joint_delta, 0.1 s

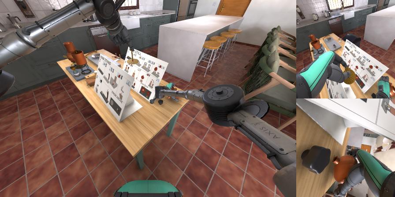R joints 84 4 -121 43 35 -67 48, 691 -201 782, 9 -80 -59, 99 12 -1, 96, tips 15 -22 118, 21 116 119, 4 116 120, -12 117 116, -28 114 95. L joints 101 34 -73 88 58 -78 89, 653 83 1126, 23 -41 -88, -88 -47 -2, 4, tips 15 -33 124, 16 -59 126, 7 -45 63, -10 -43 56, -22 -42 51. Torso joints 239. Base. Head 0 38. Camera 143 0 1292, 70 0 -71, 0 -100 0

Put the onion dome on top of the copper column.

R500500500499500500499500t500500500i500500500m500500500r500500500l500500499 L500500500500500500500496t502487496i502512496m500500500r500500500l500500500 B500500500
